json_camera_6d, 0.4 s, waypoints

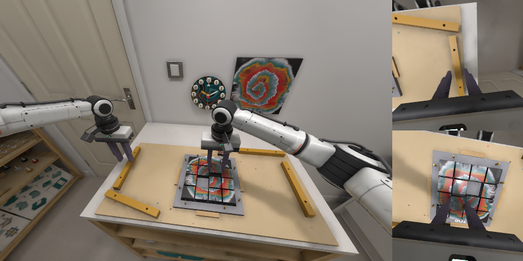R 83 150 543, 0 79 62, -99 -7 9, 45. L -314 125 583, 0 79 61, -100 -3 4, 38. Base. Head 0 38. Camera 1368, 0 -79 -61
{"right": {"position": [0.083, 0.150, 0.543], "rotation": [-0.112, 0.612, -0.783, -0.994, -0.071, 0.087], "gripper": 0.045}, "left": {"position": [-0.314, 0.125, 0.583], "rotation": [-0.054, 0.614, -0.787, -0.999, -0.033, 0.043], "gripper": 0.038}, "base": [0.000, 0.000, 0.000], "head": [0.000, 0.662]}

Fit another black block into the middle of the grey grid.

{"right": {"position": [0.083, 0.154, 0.546], "rotation": [-0.112, 0.610, -0.784, -0.994, -0.069, 0.089], "gripper": 0.037}, "left": {"position": [-0.313, 0.125, 0.583], "rotation": [-0.057, 0.614, -0.787, -0.998, -0.035, 0.044], "gripper": 0.038}, "base": [0.000, 0.000, 0.001], "head": [-0.002, 0.662]}
